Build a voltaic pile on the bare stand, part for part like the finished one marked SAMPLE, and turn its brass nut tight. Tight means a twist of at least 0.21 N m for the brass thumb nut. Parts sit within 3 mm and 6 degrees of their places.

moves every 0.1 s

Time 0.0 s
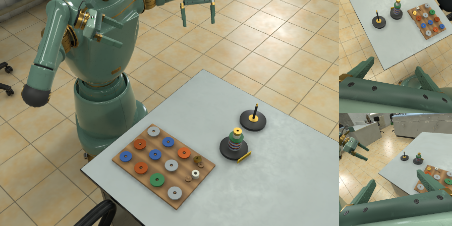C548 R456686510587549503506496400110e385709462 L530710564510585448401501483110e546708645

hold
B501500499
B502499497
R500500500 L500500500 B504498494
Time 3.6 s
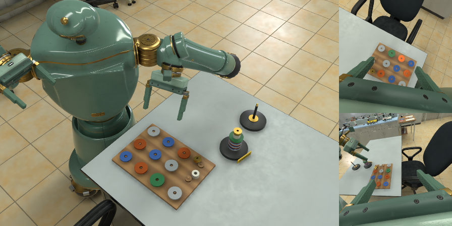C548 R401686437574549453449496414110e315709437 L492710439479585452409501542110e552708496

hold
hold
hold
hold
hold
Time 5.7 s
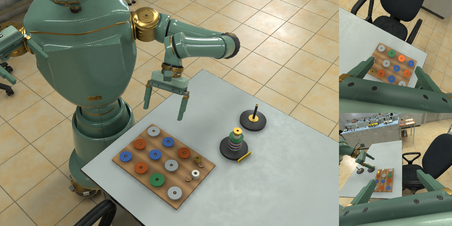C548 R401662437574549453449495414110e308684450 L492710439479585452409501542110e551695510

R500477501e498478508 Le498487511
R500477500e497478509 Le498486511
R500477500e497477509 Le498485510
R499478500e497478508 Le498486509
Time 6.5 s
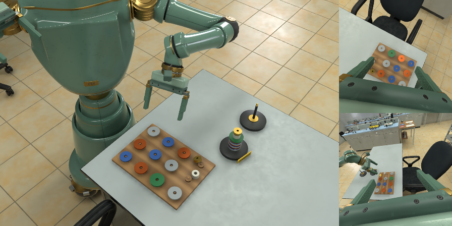C548 R401644437574549453449495414110e307665457 L492710439479585452409501542110e549684518

R500484500e497483507 Le498487507
R500486500e498485505 Le498490505
R500488500e499488504 L500499500e499493504
R500490500e499489503 Le499493503
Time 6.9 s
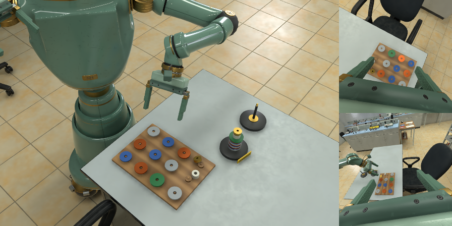C548 R401638437574549453449495414110e306659459 L492710439479585452409501542110e548679520

R500492500e499490503
R500493500501500500500e499492502
hold
R500498500
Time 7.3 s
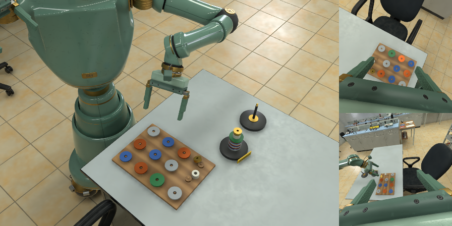C548 R401637437574549454449496414110e306656460 L492710439479585451409502542110e548677521

hold
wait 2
L499499501
L495499501500502502500
L489500501499506503500
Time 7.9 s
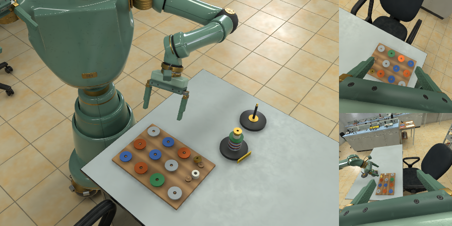C548 R401636437574549454449496414110e306656460 L491710439478585452410501543110e548678521

L482501501498510505500
L474501502497513508500e499504500
L467499502495515511500e498505500
L462496503494517514500e498507501
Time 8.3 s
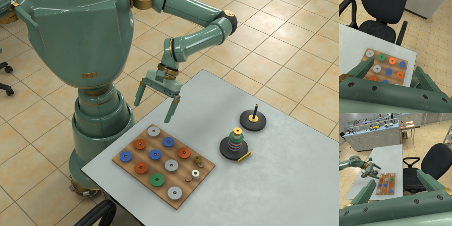C548 R401636437574549454449496414110e306656460 L481710439460579454419494559110e547680520

L459492504492517517500e497510501
L457487503489516520500e497511501
L457480501486515523500e496513501
L461474498485511525500e496514502
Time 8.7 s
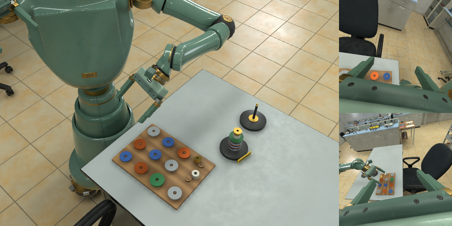C548 R401636437574549454449496414110e306656460 L463705441430557457439484578110e546684520

L468469494484505527500e495515503
L478467489483499528500e495516504
L491468482483492528500e495517505
L505473475486485526500e494518505
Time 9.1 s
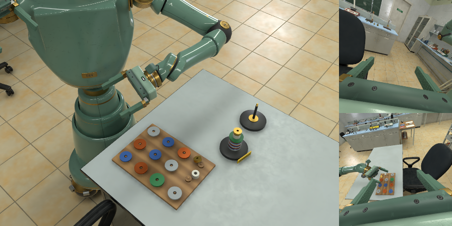C548 R401636437574549454449496414110e306656460 L453692436416515448446481582110e544690521

L518482470489478522500e493518506
L529495468494472517500
L538511468499468512500e492519508
L545526471504467508500e491520509
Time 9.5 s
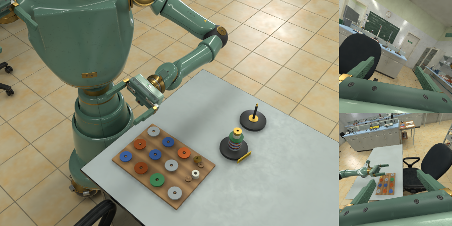C548 R401636437574549454449496414110e306656460 L464690423440490420425472560110e541697524

L548542477510467502500e491518509
L547553486516469497500e492516508
L544563496520472493500e492514508
L538568506523476491500e492513508
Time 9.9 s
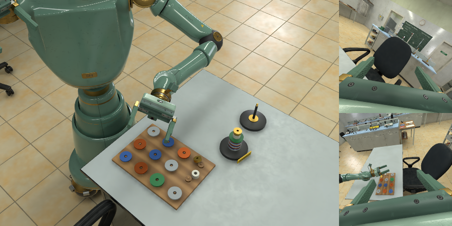C548 R401636437574549454449496414110e306656460 L483711416480509402407467516110e538704527

L532568515525480489500e493512508
L526565523526485489500e493511507
L520559527526489489500e494509507
L515551528524493490500e494508506
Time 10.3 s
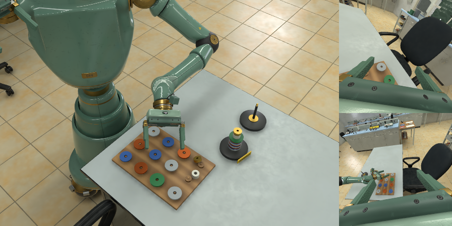C548 R401636437574549454449496414110e306655460 L495738424507544411403483484110e535708531

L510541526521496492500e495507505
L507532523517498494500e496505503
L504523518512499495500
L502514512508499497500
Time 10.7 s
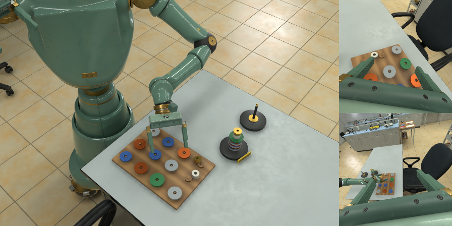C548 R401636437574549454449496414110e306655460 L498753434515563424402498479110e533710533

L501506506
L501502502
hold
hold
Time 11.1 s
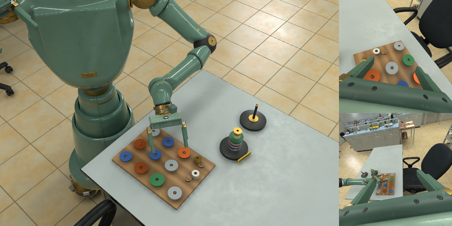C548 R401636437574549454449496414110e306655460 L499755435516566426402499478110e533711533

L500500500501500500460
L500506499501500499460
L501512497500500499461
L502517496
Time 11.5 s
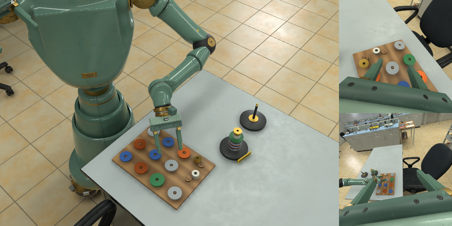C548 R401636437574549454449496414110e306655460 L499757435517566427402501478067e532711532

L502520495
L502521495
L502520495
L501519495
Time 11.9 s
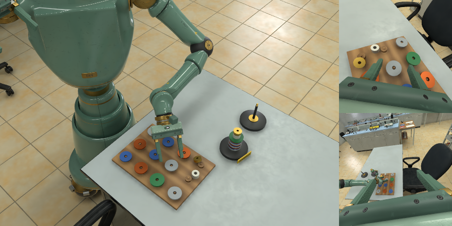C548 R401636437574549454449496414110e306655460 L500766432517566427402501478067e530714531

L501517496
L501513497
L501510497
L501506498
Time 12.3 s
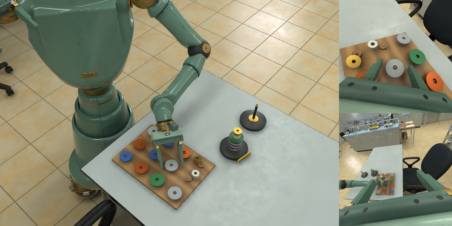C548 R401636437574549454449496414110e306655460 L500773431517566427402500478067e527716530

hold
hold
hold
hold
L499500500500500500460
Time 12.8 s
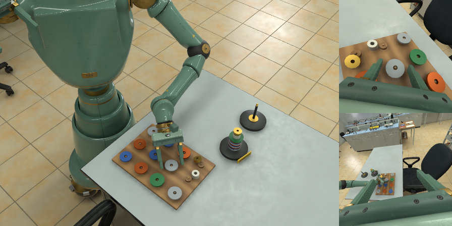C548 R401636437574549454449496414110e306655460 L500773430517566427402501478067e527716530

L499500500500500500460
L500500500500500500460
L500499500500500500490
L500499500500500500490
L500498501500500500490
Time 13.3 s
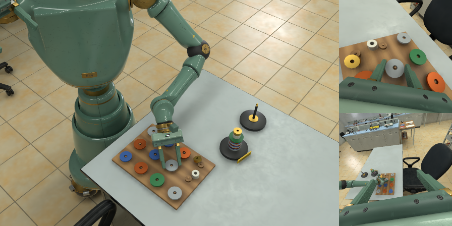C548 R401636437574549454449496414110e306655460 L500773430517566427402501478049e527716530

L500491501
L500483501
L502473502
L506465504500498500500
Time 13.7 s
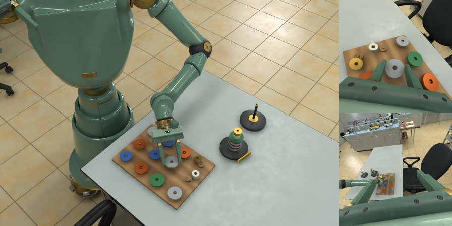C548 R401636437574549454449496414110e306655460 L500767431517566427402501478049e530714530

L513462509500496500500
L521464514500494500500
L531470520500491500500
L538477526500488500500
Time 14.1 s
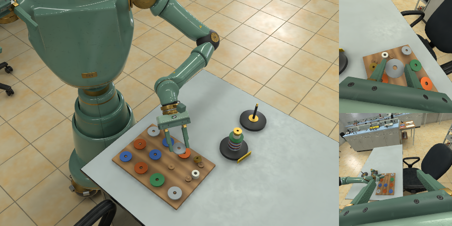C548 R401636437574549454449496414110e306656460 L509752436523566429405500470049e537706535

L543483530500486500500
L546486531500486500500
L547490532501486500500
L548492533501485500500
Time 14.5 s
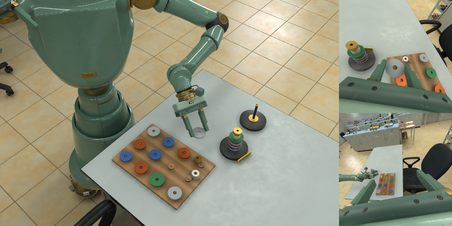C548 R401636437574549454449496414110e305656460 L528746449536567435412500452049e546693545

L548494534500485499500
L548497534500485499500
L547500534500485500500
L547501534501485500500
